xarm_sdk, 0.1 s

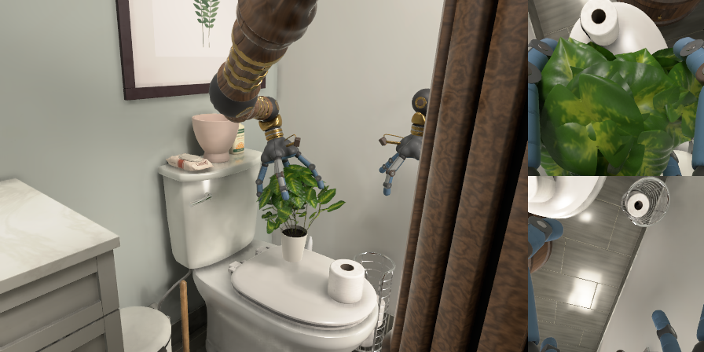R 658 -357 750, 1 2 -100, 15 -99 -2, 169, tips 0 -95 179, 145 0 158, 0 94 179, -145 0 158. L 740 33 733, -38 -21 -90, -85 46 25, 183, tips 0 102 181, 99 1 182, -1 -101 180, -100 1 180. Camera -375 420 1167, 92 -24 -31, -25 -97 2
right.set_servo_cartesian([657.9, -357.1, 750.0, -178.9, -0.9, 8.5])
right.set_gripper_position(737)
right.move_thumb(0.0, -95.0, 179.2)
right.move_index(145.5, 0.0, 158.0)
right.move_middle(0.0, 93.9, 179.3)
right.move_ring(-145.5, 0.0, 158.0)
left.set_servo_cartesian([739.8, 33.3, 733.4, 164.8, -20.7, -112.9])
left.set_gripper_position(798)
left.move_thumb(0.0, 101.5, 180.5)
left.move_index(99.2, 0.8, 182.0)
left.move_middle(-0.6, -101.5, 180.3)
left.move_ring(-100.3, 1.1, 180.4)

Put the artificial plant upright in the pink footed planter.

right.set_servo_cartesian([657.7, -357.1, 750.1, -178.9, -1.0, 8.5])
right.set_gripper_position(678)
right.move_thumb(0.0, -90.0, 179.2)
right.move_index(145.8, 0.0, 157.7)
right.move_middle(0.0, 82.9, 179.3)
right.move_ring(-145.8, 0.0, 157.7)
left.set_servo_cartesian([740.2, 33.6, 749.1, 164.7, -20.7, -121.9])
left.set_gripper_position(732)
left.move_thumb(-2.0, 91.5, 182.5)
left.move_index(92.5, -2.2, 183.8)
left.move_middle(-4.6, -81.4, 185.1)
left.move_ring(-83.5, -0.1, 184.3)
